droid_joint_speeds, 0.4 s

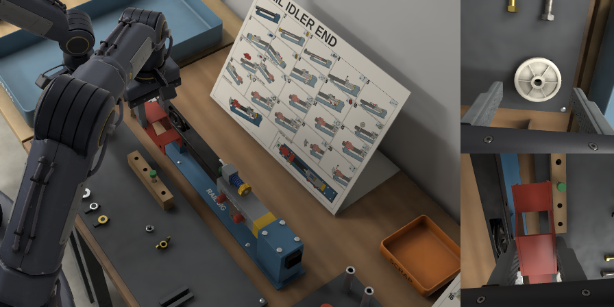R joints -39 46 -2 76 -15 71 -47, 465 69 152, 0 1 -100, -100 0 0, 39. L joints -4 21 -4 115 -26 46 20, 399 227 63, 0 0 -100, -1 100 0, 79. Torso joints 507. Base. Camera 54 -800 1206, 36 52 -78, 82 -57 0

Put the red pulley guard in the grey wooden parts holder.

[-0.17, -0.38, 0.02, 0.90, -0.04, -0.44, 0.31, 1.00, 0.00, 0.01, 0.00, -0.01, 0.00, 0.00, 0.00, 0.28, 0.000, 0.000, 0.000, 0.000]
